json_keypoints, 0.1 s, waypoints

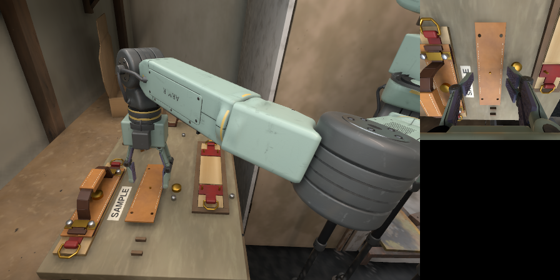R 756 -93 69, 2 6 -100, -98 19 -1, 66. Base. Camera 716 332 436, -19 -82 -53, -98 19 6
{"arm": {"points": [753.2, -100.1, 188.4, 798.1, -100.8, 69.0, 713.4, -84.3, 68.3]}, "base": [0.0, 0.0, 0.000]}

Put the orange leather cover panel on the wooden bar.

{"arm": {"points": [753.1, -100.3, 181.4, 798.2, -100.9, 62.1, 713.5, -84.3, 61.2]}}
